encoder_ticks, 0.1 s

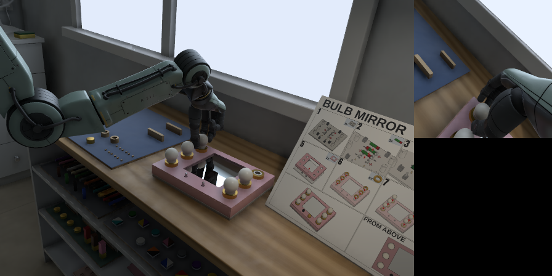R joints 21 18 93 21 -81 -35, 653 -131 75, 0 -1 -100, 96 27 0, 40, tips 20 27 149, 31 86 150, 8 85 150, -13 48 79. Torso joints 616. Base. Camera -21 -716 498, 69 58 -43, 67 -74 9
2291,2253,3112,2286,1129,1652,40,20,27,149,31,86,150,8,85,150,-13,48,79,616,0,0,2048

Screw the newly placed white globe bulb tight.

2323,2309,3025,2397,1053,1438,40,20,27,149,31,86,150,8,85,150,-13,48,79,616,0,0,2048
